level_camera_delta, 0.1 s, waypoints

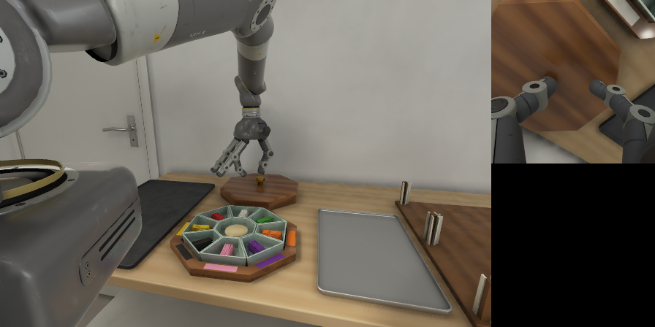R 18 266 870, 1 100 -3, -91 -1 -42, 42, tips 0 -34 176, 30 124 157, 0 32 179, -30 123 159. Base. Camera 1193, -1 27 96, 100 2 0

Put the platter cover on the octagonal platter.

R512502519498495498501t500500500i500500500m500500500r500501499 B501500500
